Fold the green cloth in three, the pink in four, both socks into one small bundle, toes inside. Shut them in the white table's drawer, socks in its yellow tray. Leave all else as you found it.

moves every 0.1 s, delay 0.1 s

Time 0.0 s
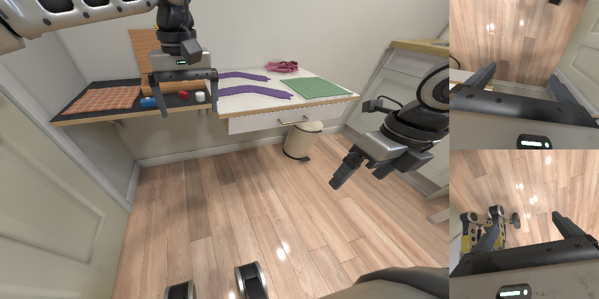C544 R575573299500600500597500522110e617491246 L478548332500600500403500478110e425504284 E487543

hold
R500498500 L500498500
R500494500e500494500 L500494500e500494500
R500487500e500486501 L500487500e500487500
R500481500e500480501 L500481500e500481500
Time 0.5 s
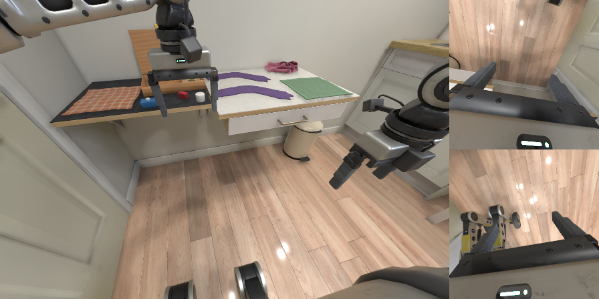C544 R575572299500600500597500522110e616492245 L478547332500600500403500478110e425504284 E487543

R500477500e500478499 L500477500e500478500
R500472500e499477497 L500473500e501476499
R500474500e500478498 L500475500e501477499
R500478500e500479500 L500478500e500478500
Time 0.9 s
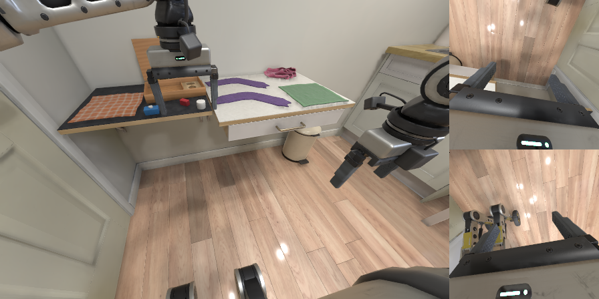C544 R575571299500600500597500522110e616492245 L478546332500600500403500478110e426504284 E487543

R500481500e500479501 L500480500e500479500
R500480500e500479500 L500479500e500479500
R500479500e500480500 L500479500e500479500
R500480500e500480500 L500481500e500480500
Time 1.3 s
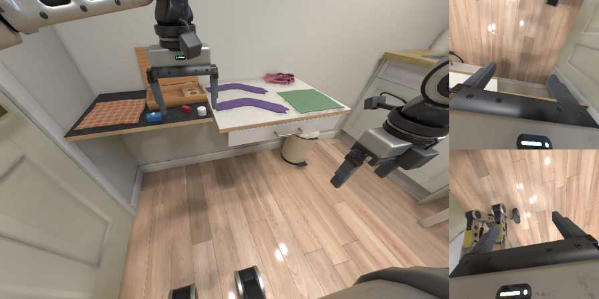C544 R575571299500600500597500522110e616492245 L478546332500600500403500478110e426504284 E487543

R500481500e500480501 L500481500e500481500
R500480500e500480500 L500480500e500480500
R500480500e500480500 L500480500e500480500
R500481500e500480501 L500481500e500480500
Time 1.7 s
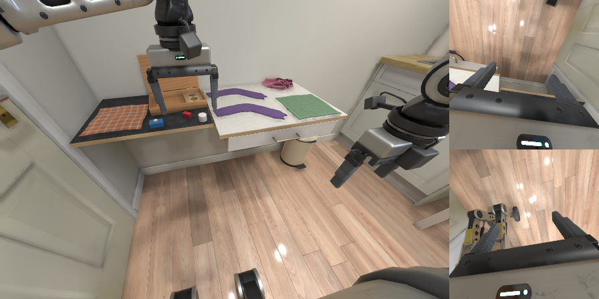C544 R575571299500600500597500522110e616492245 L478546332500600500403500478110e426504284 E487543

R500481500e500480501 L500480500e500480500
R500481500e500480501 L500481500e500480500
R500484500e501481502 L500484500e499482501
R500490500e501485503 L500490500e499487501
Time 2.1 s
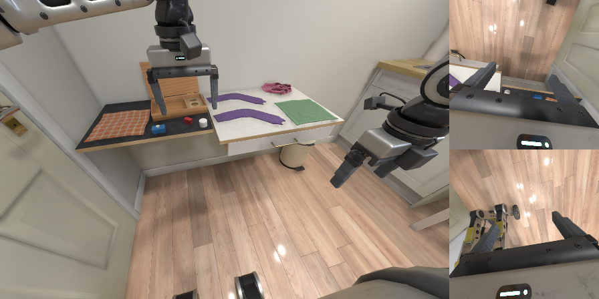C544 R575571299500600500597500522110e616492245 L479546332500600500403500478110e426504284 E487543

hold
hold
L500500500
hold
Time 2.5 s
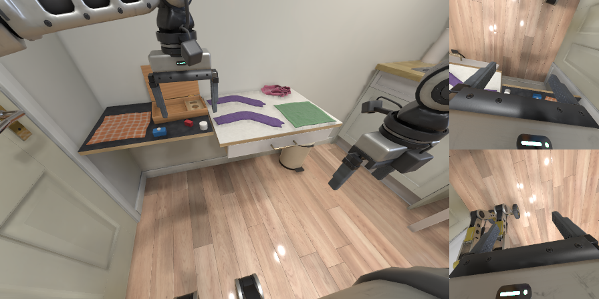C544 R575573299500600500597500522110e617491246 L478548332500600500403500477110e425504284 E487543

hold
B500500499
B500500494
B501500485
B502500475
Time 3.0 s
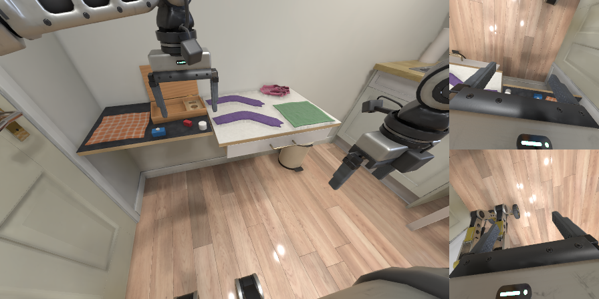C544 R575573299500600500597500522110e616491246 L479548332500600500403500478110e425504284 E487543

R501500500 B502500465
L501500500 B503500456
B503500448
B504500441
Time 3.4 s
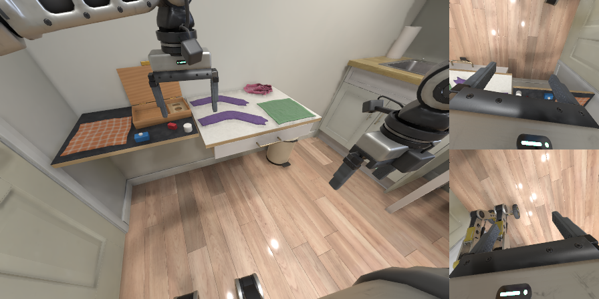C544 R575573299500600500597500522110e616491248 L479548332500600500403500478110e424504283 E487543

R500500499 B504500434
L501500500 B504499429
B504499424
R501500500 B505500421
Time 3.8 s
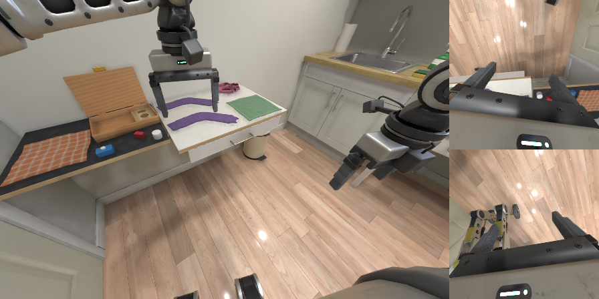C544 R575573298500600500597500522110e616491248 L479548332500600500403500478110e424504282 E487543

B505500419
B505500418
B505499418
B505500419
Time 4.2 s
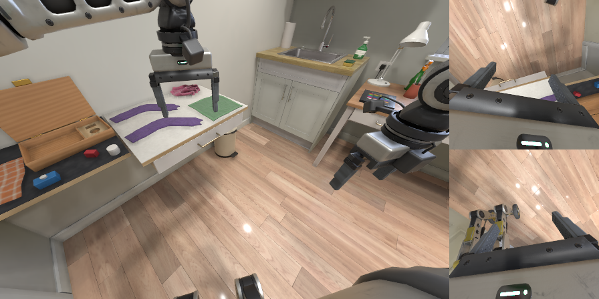C544 R576573298500600500597500522110e616491248 L479548332500600500403500478110e424504282 E487543

B505500422
B505500426
B504499431
B504499437
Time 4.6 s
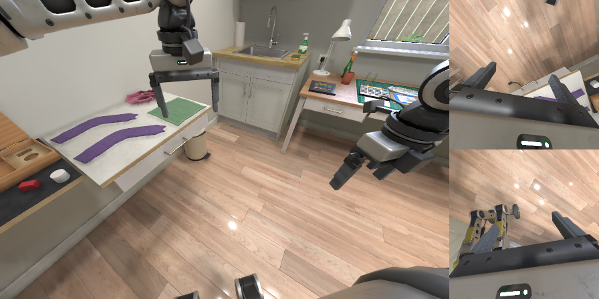C544 R576573298500600500597500522110e616491248 L479548332500600500403500478110e424504282 E487543

B503500443
B503500451
L499500500 B502500460
B502500469
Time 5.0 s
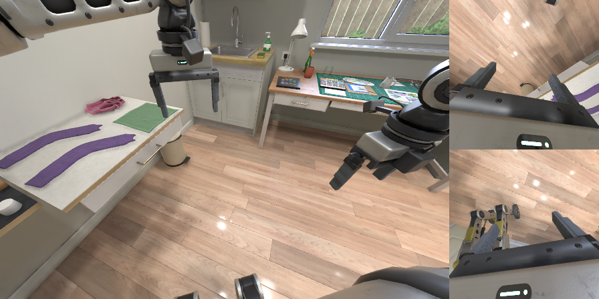C544 R575573299500600500597500522110e616491247 L479548332500600500403500478110e425504283 E487543

R499500500 L499500500 B501500478
B501500488
R499500501 L499500500 B502500496
L499500500 B507500500
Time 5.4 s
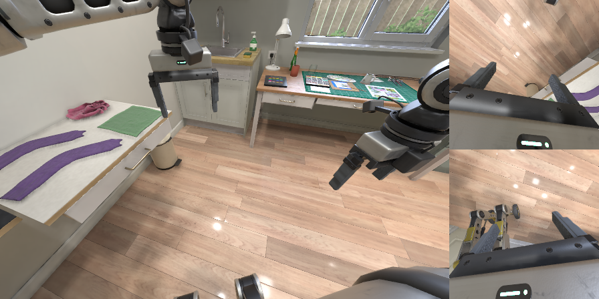C544 R575573299500600500597500522110e616491246 L479548332500600500403500478110e425504284 E487543

B515500501
B524500500
B533500500
B541500500
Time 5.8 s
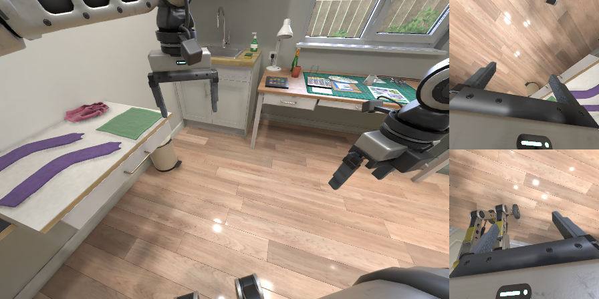C544 R575573299500600500597500522110e617491244 L478548332500600500403500478110e426504283 E487543

B547500500
B553500500
B559500500
B564500500
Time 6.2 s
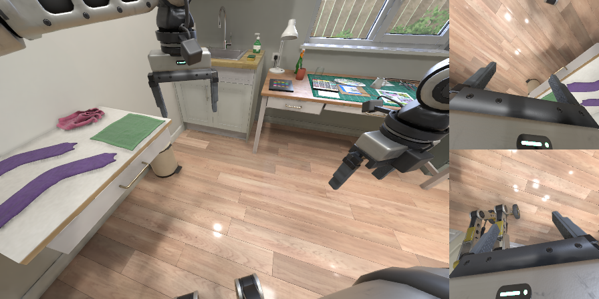C544 R575573299500600500597500522110e617491243 L478548332500600500403500478110e426504282 E487543

B567500500
B569500500
B571500500
B571500500
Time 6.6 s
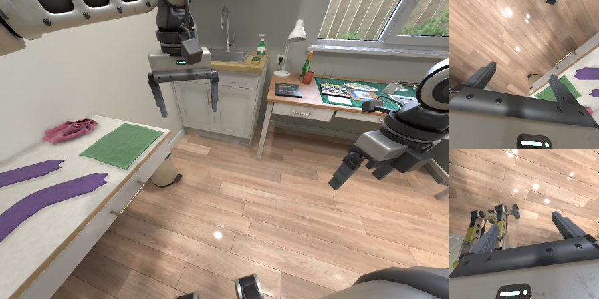C544 R575573299500600500597500522110e617491242 L478548332500600500403500478110e426504281 E487543

B571500500
B569500500
B566500500
B562500500
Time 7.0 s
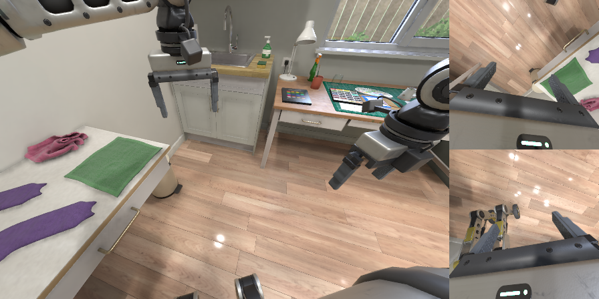C544 R575573299500600500597500522110e617491242 L478548332500600500403500478110e426504281 E487543

B558500500
B552500500
B545500500
B538500500
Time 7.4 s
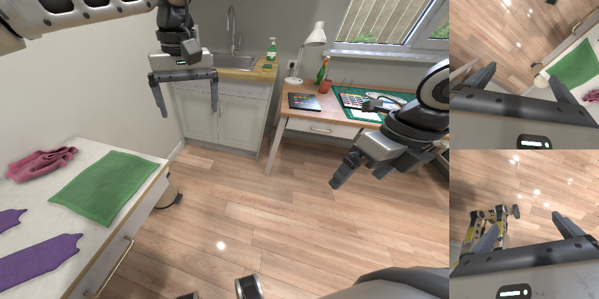C544 R575573299500600500597500522110e617491243 L479548332500600500403500478110e426504282 E487543

B531500500
B523500500
B514500500
hold
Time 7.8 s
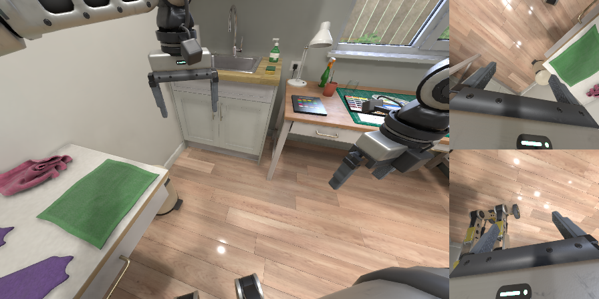C544 R575573299500600500597500522110e617491245 L479548332500600500403500478110e426504283 E487543

B502500505
B503500513
B506500523
B509500532
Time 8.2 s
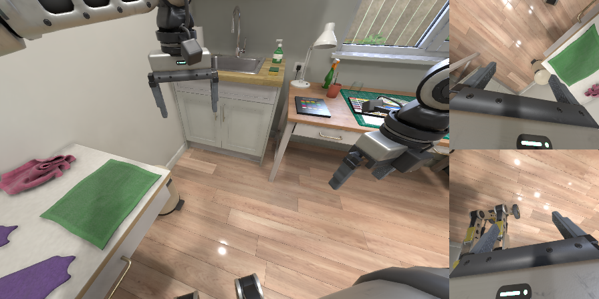C544 R575573299500600500597500522110e617491245 L478548332500600500403500478110e426504285 E487543

L499500500 B512500541
R499500501 B514501549
B515501556
L499500500 B517501562
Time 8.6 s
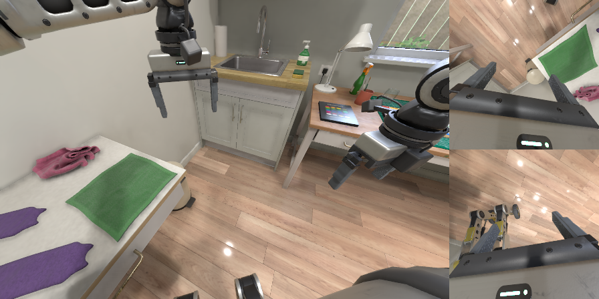C544 R575573299500600500597500522110e617491243 L478548332500600500403500477110e427504285 E487543

B519501568
L499500500 B520501574
B520502578
B521502580
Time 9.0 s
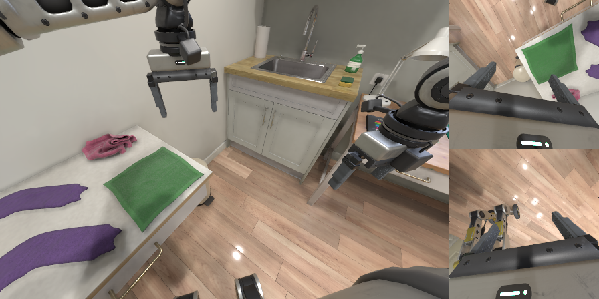C544 R575573299500600500597500522110e617491242 L478548332500600500403500477110e427504285 E487543

B522502582
B522501583
B522501582
B522502580
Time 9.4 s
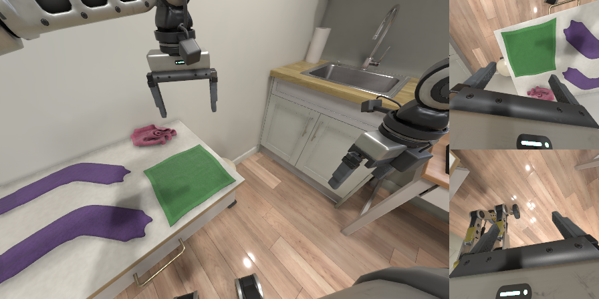C544 R575573299500600500597500522110e618491241 L478548332500600500403500478110e427504285 E487543

B521502577
B519501574
B518501569
B517501563
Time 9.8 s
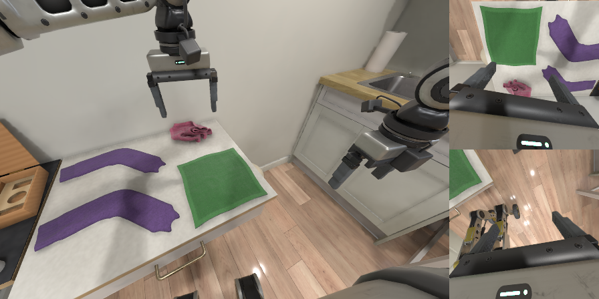C544 R575573299500600500597500522110e617491242 L478548332500600500403500478110e427504285 E487543

B515501556
B513501549
B511500541
L501500500 B509500532
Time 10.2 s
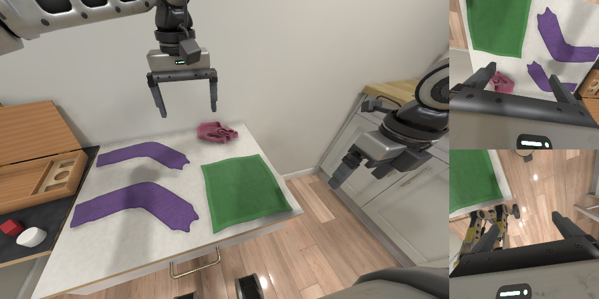C544 R575573299500600500597500522110e617491244 L478548332500600500403500478110e426504285 E487543

B506500523
R501500499 B504500514
L501499499
hold
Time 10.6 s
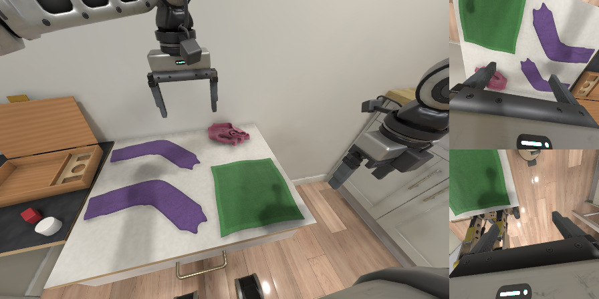C544 R575573299500600500597500522110e617491246 L478548332500600500403500478110e425504284 E487543

L501500500
hold
hold
L500500500 E504503
E520513
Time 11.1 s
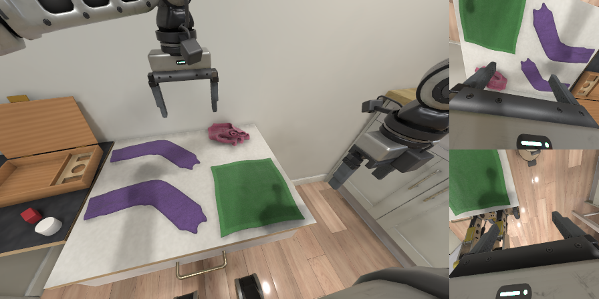C544 R575573299500600500597500522110e617491246 L478548332500600500403500478110e425504284 E487543

E541527
E553535
E545530
hold
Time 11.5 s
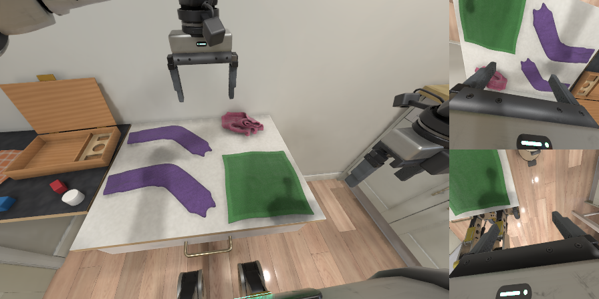C549 R584571290500600500600500510110e618489232 L492546335500600500400500490110e433502295 E495548

hold
hold
hold
hold
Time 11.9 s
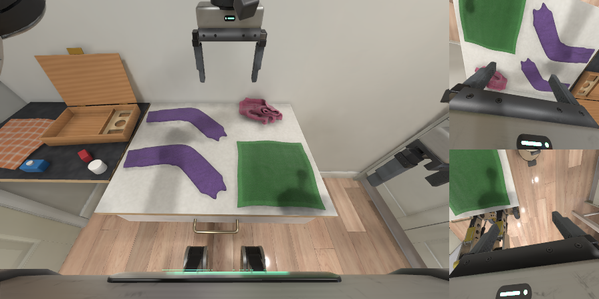C552 R589570282500600500600500500110e618488221 L502545336500600500400500500110e440501301 E500552

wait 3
R501501500500498501500
R502503500500496501500e506509496
R503504499501493502500e508516494
R503506500501490503500e510520494
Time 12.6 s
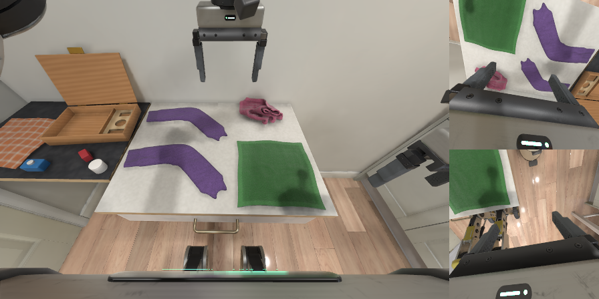C552 R589570282499600500600501503110e619490221 L502545336500600500400500500110e440501301 E500552

R502508500501488503500e512525494
R500511501501485503500e514531496
R498512502502481503500e513534499
R496513504502478503500e512535504
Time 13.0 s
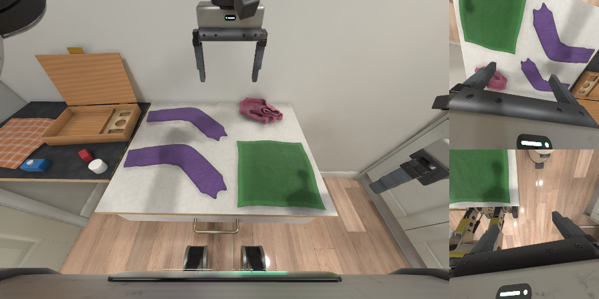C552 R590574282494600501598506521110e623500219 L502545336500600500400500500110e440501301 E500552

R494513506501476503500e511536510
R491513508501474502500e510534514
R490513510502473500500e508532518
R489511511502472499500e506530523
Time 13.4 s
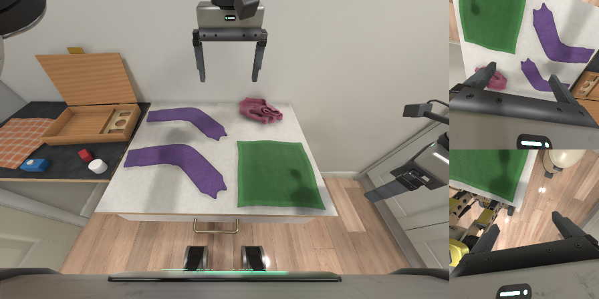C552 R588579285489599500584509554110e628515222 L502545336500600500400500500110e440501301 E500552

R490508512502472498500e504524525
R491506513502473496500e503517525
R492504512502476495500e500512525
R493503511501479495500
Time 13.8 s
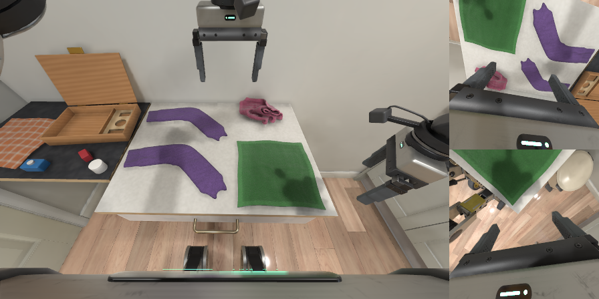C552 R583583290493600499555505583110e630526232 L502545336500600500400500500110e440501301 E500552

R495501509501483496500
R497500507501487497500
R498500504501492498500
R499500502500496499500
